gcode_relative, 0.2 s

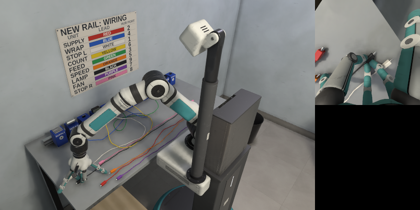R 371 529 16, 0 16 -99, 99 -14 -3, 10, tips 0 -13 147, 113 -36 129, 7 10 147, -8 11 146, -112 -36 130. Base. Camera -408 812 969, 57 -60 -57, -72 -69 1

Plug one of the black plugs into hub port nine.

G91 G1 X0.1 Y0.2 Z9.6 A0.0 B0.0 C0.0 S0.0
M100 (thumb) 0.0 3.0 -2.1
M100 (index) -3.5 1.5 2.5
M100 (middle) -1.7 -2.7 -1.5
M100 (ring) 2.0 -2.5 -1.6
M100 (little) 2.5 0.5 2.0
